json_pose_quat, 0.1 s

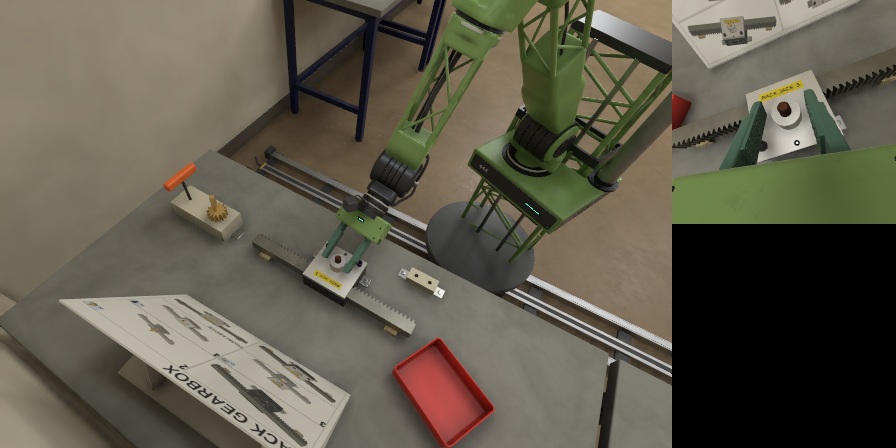R 862 48 70, 79 25 -56, 30 -95 0, 50. Base. Camera 1104 368 763, -35 -48 -81, -84 55 4
{"arm": {"position": [0.862, 0.048, 0.070], "rotation": [0.071, -0.874, -0.135, -0.461], "gripper": 0.050}, "base": [0.000, 0.000, 0.000]}

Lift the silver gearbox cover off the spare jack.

{"arm": {"position": [0.862, 0.049, 0.062], "rotation": [0.071, -0.874, -0.135, -0.462]}}
